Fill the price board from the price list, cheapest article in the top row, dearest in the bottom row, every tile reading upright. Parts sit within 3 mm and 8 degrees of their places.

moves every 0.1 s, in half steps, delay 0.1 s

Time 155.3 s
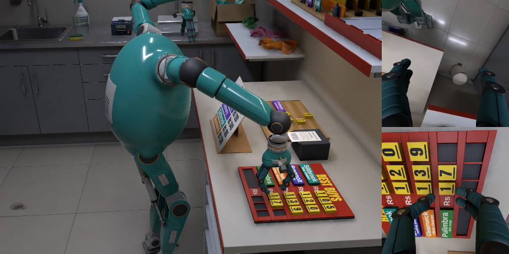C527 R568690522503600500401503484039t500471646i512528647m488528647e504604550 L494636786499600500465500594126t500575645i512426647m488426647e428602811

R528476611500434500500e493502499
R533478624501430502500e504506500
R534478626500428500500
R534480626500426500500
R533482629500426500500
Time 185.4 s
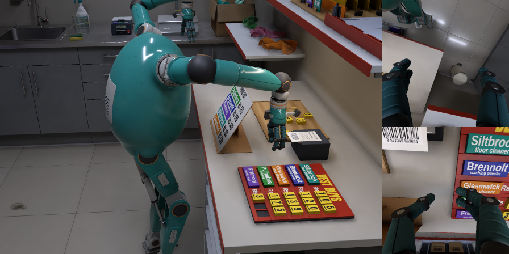C527 R577682575499600499517499401040t500471646i512528647m488528647e512602552 L494636786499600500465500594126t500575645i512426647m488426647e428603811

R544486616500494500500
R544490616502494499500
R544494616502494499500e593518552
R544506616502494499500e592518564
R544518616500494500500e588522570
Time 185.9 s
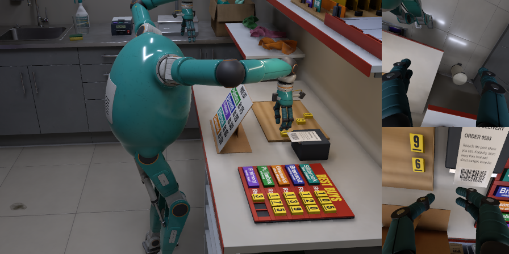C527 R590678611499600500523500403040t500471646i512528647m488528647e535608562 L494636786499600500465500594126t500575645i512426647m488426647e428603811

R543526615500494500500e583526577
R545528614502494499500
R543526615
R543530613501496497500
R537528598501494497500
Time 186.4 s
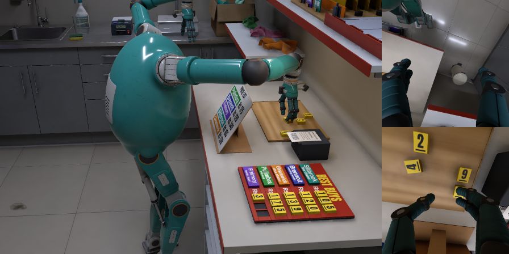C527 R602685642499600500528500404040t500471646i512528647m488528647e557615584 L494636786499600500465500594126t500575645i512426647m488426647e428602811

R528526575
R518522549502498499500
R511518530502498499500
R506512513
hold
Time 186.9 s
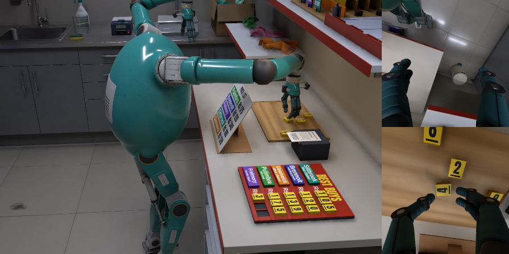C527 R609691660499600500531500405040t500471646i512528647m488528647e566621601 L494636786499600500465500594126t500575645i512426647m488426647e428602811

hold
hold
hold
R498512501
R498522501500498500500
R498526501
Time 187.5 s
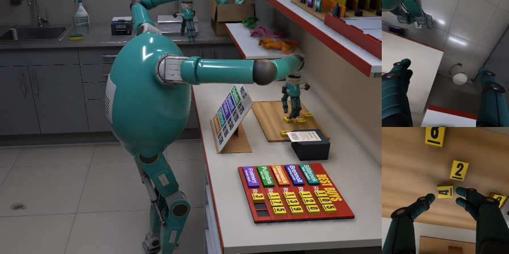C527 R609693661500600501531501405040t500471646i512528647m488528647e566622601 L494636786499600500465500594126t500575645i512426647m488426647e428602811

R500522500t500504500i500496500m500496500
R500516500t500505500i500495500m500495500
R500508500t500505500i500495500m500495500
R500504500t500505500i500495500m500495500
Rt500503499i500499499m500499499
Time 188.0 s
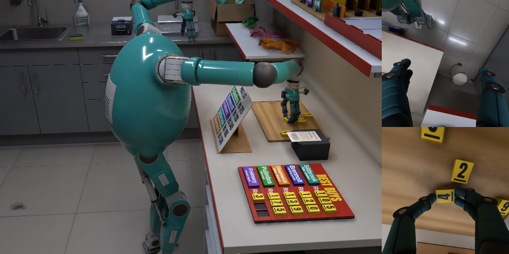C527 R609698661500600500532501405034t500474646i512525647m488525647e566625602 L494636786499600500465500594126t500575645i512426647m488426647e428602811

Rt500506498i500496499m500496499
Rt500509497i500494498m500494498
hold
Ri500493498m500493498
R500496500t500508498
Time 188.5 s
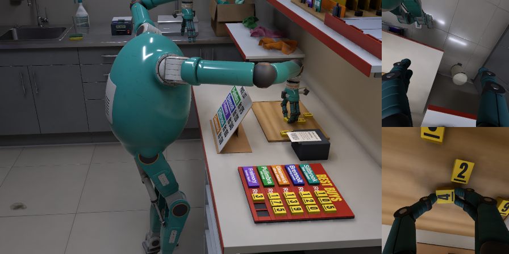C527 R609698661500600500532500405031t500476645i512524646m488524646e566625602 L494636786499600500465500594126t500575645i512426647m488426647e428602811

R500480500
R498462496500502500500
R491456473500510500500
R482458446500520500500e479466448
R471460414501530502500
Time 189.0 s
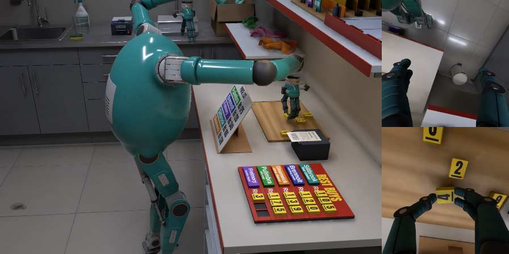C527 R608692659500600500529500404031t500475645i512524646m488524646e565621599 L494636787499600500465500594126t500575645i512426647m488426647e428602811

R463464393502538504500
R458468380502542504500
R457470376502542504500
R457470376501542502500
R458472378499542503500
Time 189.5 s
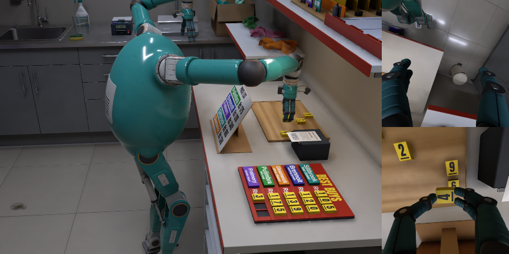C527 R598682630499600502495502400031t500475645i512524646m488524646e550613574 L494636786499600500465500594126t500575645i512426647m488426647e428602811

R458478378502542504500
R457486376502542504500
R456500375502540504500
R456510375502540504500
R458516374501542502500
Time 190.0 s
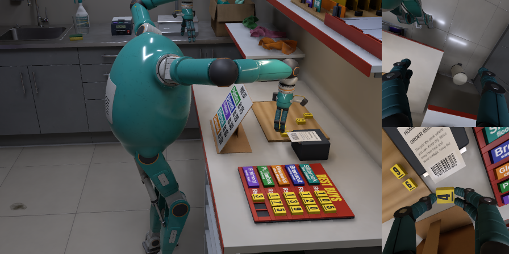C527 R586677597498600504457503410031t500475645i512524646m488524646e524606556 L494636786499600500465500594126t500575645i512426647m488426647e428602811

R458516376503542501500e420482477
R456516375503542501500e425486484
R457516376502542499500e435488490
R456518375501542502500e448490494
R458516374503542501500
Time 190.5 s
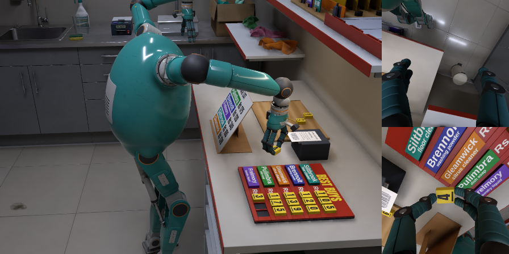C527 R574681562500600507425505434031t500475645i512524646m488524646e503601551 L494636786499600500465500594126t500575645i512426647m488426647e428603811

R458516374502542499500
R456516375500542500500
R457516376500542500500
R458518378502540499500e500512496
R464520395502534499500e508518494
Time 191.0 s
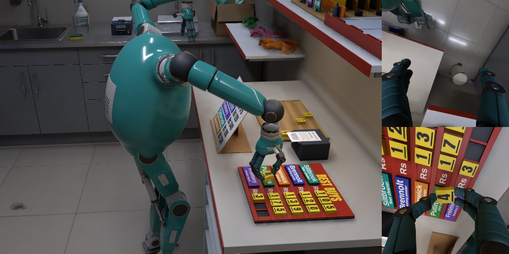C527 R562685528503600508405506469031t500475645i512524646m488524646e496599550 L494636786499600500465500594126t500575645i512426647m488426647e428603811

R473522419500528500500
R482522446500520500500
R488520468500512500500
R495512485
R500504496497502499500
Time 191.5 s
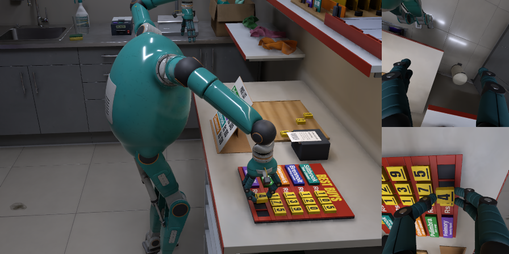C527 R555690509505599509401506491031t500475645i512524646m488524646e500603549 L494636786499600500465500594126t500575645i512426647m488426647e428602811

hold
hold
R499510503499500498500
R499520503500502496500
R498518501500502496500
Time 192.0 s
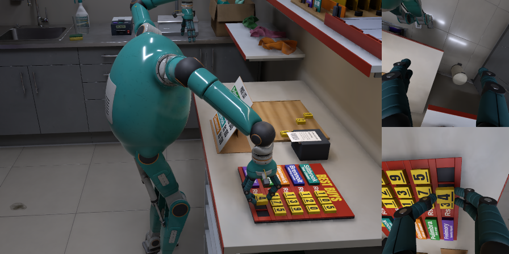C527 R555692508507600507401507493031t500475645i512524646m488524646e500603549 L494636786499600500465500594126t500575645i512426647m488426647e428602811

R500512500
R499506498
R498504496498500501500
R500506500491500504500
R502508504484502508500
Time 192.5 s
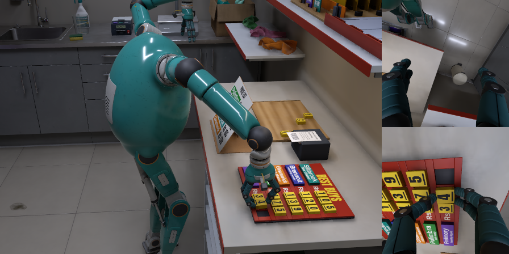C527 R554695508508599507401509493031t500475645i512524646m488524646e500604549 L494636786499600500465500594126t500575645i512426647m488426647e428602811

R502506504
R501502502496500502500
R500500500
hold
Rt500507498i500495499m500495499
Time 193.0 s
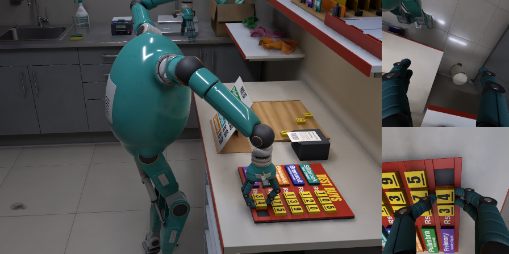C527 R555696508505600499400505493031t500475645i512524646m488524646e501602549 L494636786499600500465500594126t500575645i512426647m488426647e428602811

R500502500t500502500i500498500m500498500
Rt500499500i500501500m500501500
Rt500498500i500502500m500502500
R500498500t500497500i500504500m500504500
R500484500i500503500m500503500
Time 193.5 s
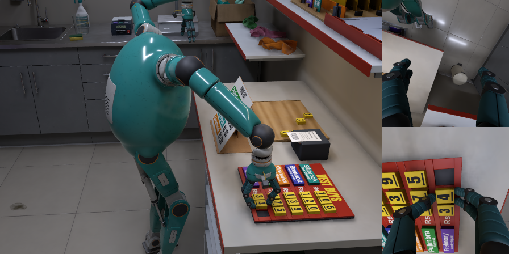C527 R555696508505600499400505493034t500474646i512525646m488525646e501603549 L494636786499600500465500594126t500575645i512426647m488426647e428602811

R502470504t500498500
R510466524
R523468551
R536470578
R546474598
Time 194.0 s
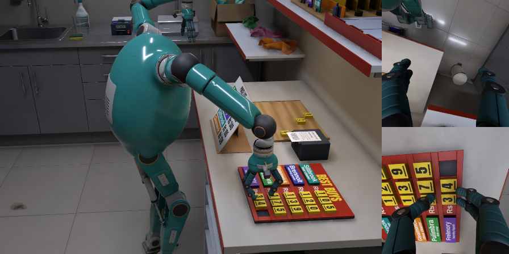C527 R557690514505600499400505493039t500471646i512528646m488528646e497600550 L494636786499600500465500594126t500575645i512426647m488426647e428602811

R551476608499500503500e505496502
R552480610
R553480612
R551480611501500502500i500501500
R551480611
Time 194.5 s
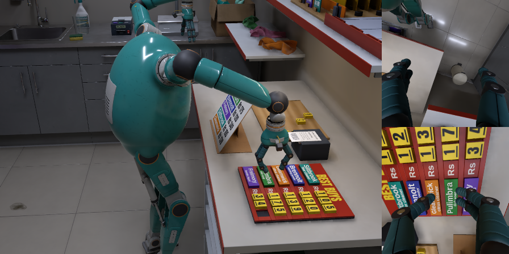C527 R571683542504600499400504493039t500471646i512528646m488528646e500598551 L494636786499600500465500594126t500575645i512426647m488426647e428602811

R551480611
R553480612503500501500
R553480612
R553482612501498502500
R553484612
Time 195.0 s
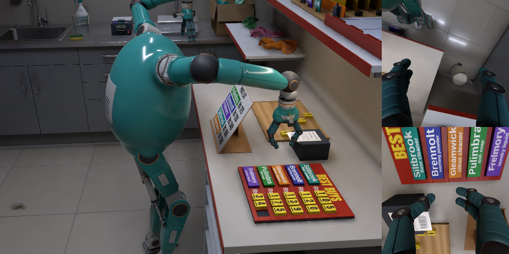C527 R585678573503600500400503493040t500471646i512528646m488528646e514602553 L494636786499600500465500594126t500575645i512426647m488426647e428602811

R553490612501500502500
R553494612
R551496613e585524550
R552502610500500500500
R549526603
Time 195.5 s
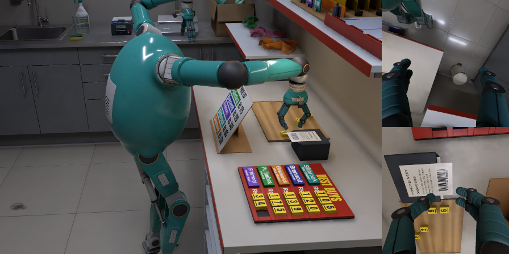C527 R600676603501600500400501493040t500471646i512528646m488528646e537610563 L494636786499600500465500594126t500575645i512426647m488426647e428602811

R543552590501500502500
R533564571
R526560552
R515544535
R509528522
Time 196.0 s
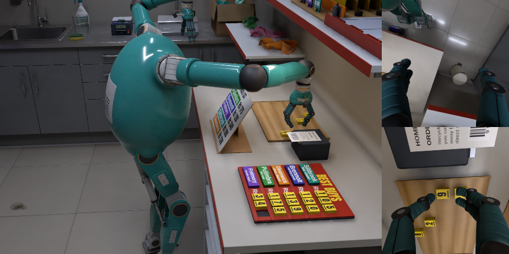C527 R611688626500600500400500493040t500471646i512528646m488528646e554619578 L494636786499600500465500594126t500575645i512426647m488426647e428603811

R505514511
hold
hold
hold
R500512500
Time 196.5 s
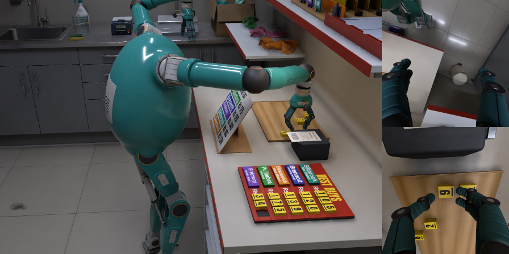C527 R612692629500600500400500493040t500471646i512528646m488528646e556621581 L494636786499600500465500594126t500575645i512426647m488426647e428603811

R501524502500498500500
R501528502
R500522500t500505499i500496500m500496500
R497514499
R497508499t500505500i500496500m500496500
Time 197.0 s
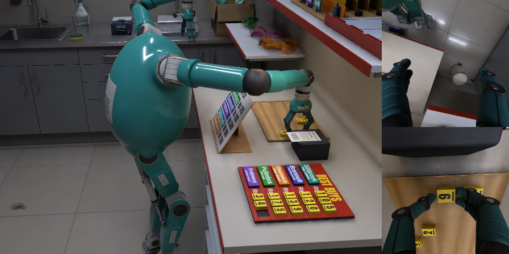C527 R612697629500600500400500492036t500473645i512527646m488526646e557624581 L494636786499600500465500594126t500575645i512426647m488426647e428603811

Rt500499500i500496500m500496500
Rt500502500i500499500m500499500
R500502500t500506498i500497499m500497499
Rt500510497i500496499m500496499
Ri500495499m500495499
Ri500494499m500494499
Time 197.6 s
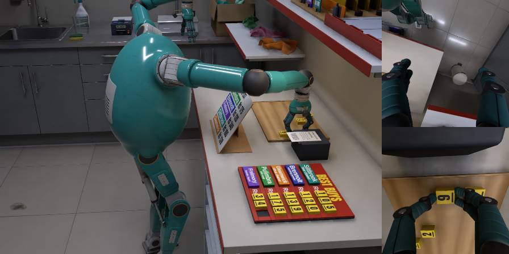C527 R612698629500600500400500492032t500476645i512525646m488524646e557624581 L494636786499600500465500594126t500575645i512426647m488426647e428603811

Rm500493498
hold
R500498500
R500482500
R498462496
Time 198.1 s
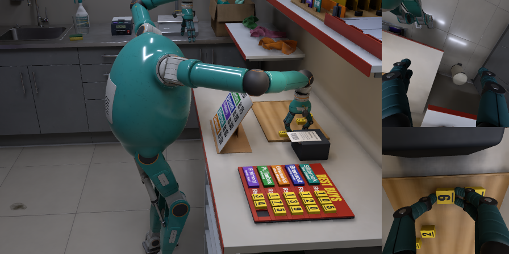C527 R612698629500600500400500492031t500476645i512525646m488524646e557624581 L494636786499600500465500594126t500575645i512426647m488426647e428603811

R492448479
R482442460502500499500
R473428437
R465422421502500499500
R458444402502500499500
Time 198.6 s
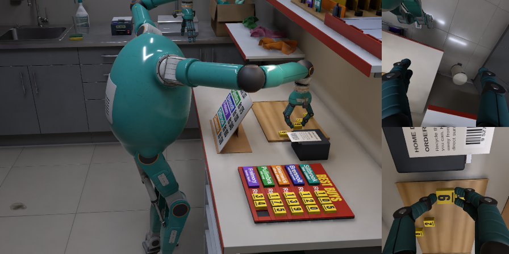C527 R608684621501600501400501492032t500476645i512525647m488524646e550617573 L494636786499600500465500594126t500575645i512426647m488426647e428603811

R451474388502500499500
R449494380502500499500
R449500380
R449506380502500499500
R449510378
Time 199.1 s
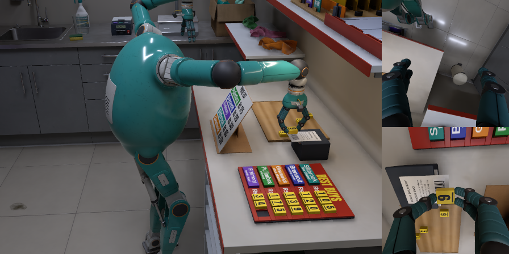C527 R595676591502600503400503492032t500476645i512525647m488524646e527607557 L494636786499600500465500594126t500575645i512426647m488426647e428603811

R447514379502500499500
R449518380e429478484
R449518380502500499500
R450518382
R449520378501500497500
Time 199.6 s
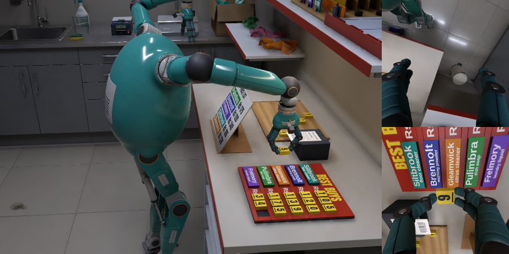C527 R581679558504600505400504492032t500476645i512525647m488524646e507600552 L494636786500600500465500594126t500575645i512426647m488426647e428602811

R449518378
R449518378502500499500
R449518380502500499500
R450518382501498497500e499518494
R451520384501498497500
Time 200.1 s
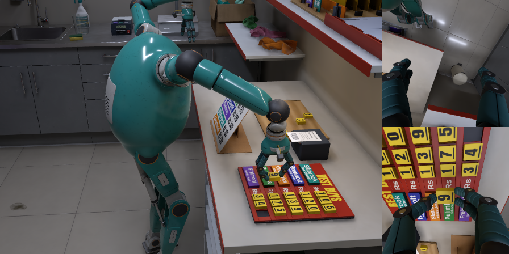C527 R566684525505600507400506493032t500476645i512525647m488524646e501599551 L494636786499600500465500594126t500575645i512426647m488426647e428602811

R457524401502500499500
R465524421
R479522448499500498500
R488520468
R495512485
